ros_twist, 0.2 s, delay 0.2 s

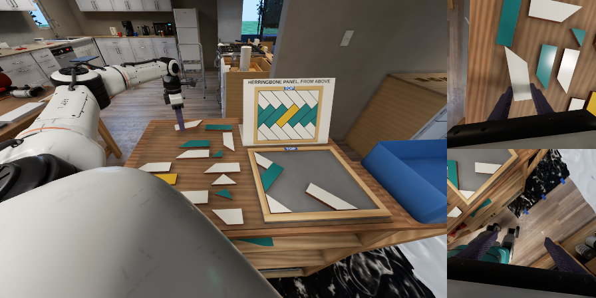R 299 -222 308, 0 0 -100, 0 -100 0, 128. L 418 656 84, 0 1 -100, -39 -92 -1, 47. Base. Head 46 42. Camera 128 60 493, 52 53 -67, 72 -70 0

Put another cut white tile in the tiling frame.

right_twist: {linear: {x: 0.000, y: 0.000, z: 0.000}, angular: {x: 0.00, y: 0.00, z: 0.00}}
right_gripper: {position: 0.128}
left_twist: {linear: {x: 0.044, y: -0.271, z: 0.010}, angular: {x: -0.01, y: -0.02, z: -0.54}}
left_gripper: {position: 0.037}
cmd_vel: {linear: {x: 0.000, y: 0.000}, angular: {z: 0.00}}
head: {pan: 0.00, tilt: 0.00}
